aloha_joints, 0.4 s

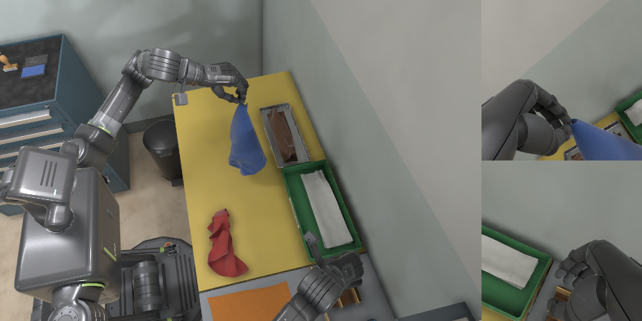R joints 99 41 -81 73 -97 59 -141, 675 -205 168, 0 34 -94, 100 0 0, 29, tips 15 25 124, 21 69 125, 4 69 125, -12 70 122, -28 71 109. L joints 113 51 -59 109 67 -93 49, 520 227 387, 34 -1 -94, -94 3 -34, 0, tips 16 -44 122, 21 -57 125, 4 -54 124, -13 -52 122, -28 -54 109. Torso joints 210. Base. Camera 431 -357 1037, 7 51 -86, 97 -23 -6
[1.970, 0.894, -1.038, 1.909, 1.161, -1.629, 0.863, 0.00, 0.016, -0.044, 0.122, 0.021, -0.057, 0.125, 0.004, -0.054, 0.124, -0.013, -0.052, 0.122, -0.028, -0.054, 0.109, 1.729, 0.721, -1.416, 1.273, -1.694, 1.034, -2.457, 0.30, 0.015, 0.025, 0.124, 0.021, 0.069, 0.125, 0.004, 0.069, 0.125, -0.012, 0.070, 0.122, -0.028, 0.071, 0.109, 0.210, 0.000, 0.000, 0.000]

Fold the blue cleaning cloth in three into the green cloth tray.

[1.958, 0.907, -1.025, 1.906, 1.182, -1.599, 0.831, 0.00, 0.016, -0.051, 0.120, 0.020, -0.050, 0.123, 0.004, -0.053, 0.124, -0.013, -0.052, 0.122, -0.028, -0.055, 0.109, 1.711, 0.734, -1.402, 1.312, -1.686, 1.003, -2.429, 0.25, 0.015, 0.031, 0.124, 0.021, 0.069, 0.125, 0.004, 0.067, 0.125, -0.012, 0.067, 0.122, -0.028, 0.068, 0.109, 0.210, 0.000, 0.000, 0.000]
